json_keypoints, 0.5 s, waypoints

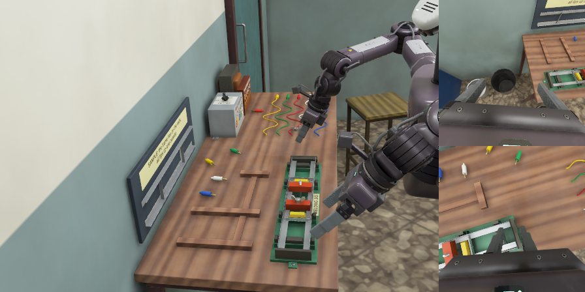R 480 -282 118, 43 0 -90, -5 -100 -3, 33. L 266 437 302, 68 5 -73, -1 -100 -8, 110. Base. Camera 120 1236 854, 36 -82 -44, -93 -36 -9
{"right": {"points": [428.3, -282.7, 227.0, 481.0, -255.9, 119.2, 478.2, -309.1, 117.8]}, "left": {"points": [184.8, 430.9, 390.1, 265.8, 372.4, 297.1, 266.7, 502.0, 307.2]}, "base": [0.0, 0.0, 0.000]}

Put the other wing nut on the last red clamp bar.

{"right": {"points": [441.0, -496.2, 192.1, 507.9, -445.9, 102.1, 523.0, -497.0, 100.6]}, "left": {"points": [184.7, 430.2, 390.5, 265.7, 371.8, 297.5, 266.5, 501.4, 307.7]}, "base": [-0.1, 0.0, 0.000]}
